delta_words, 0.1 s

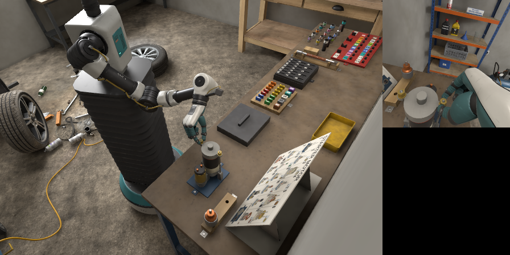R -38 768 642, 21 88 -42, -76 -12 -64, 4, tips 15 32 124, 16 59 126, 6 43 74, -10 40 66, -21 39 60. Base. Camera 970, -7 73 68, 100 10 0

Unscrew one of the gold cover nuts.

R down 1 near 1 tipaway 5 ccw 20 tipleft 7 close 4t501511497i501493497m500500498r500500498l500501498 B500500500
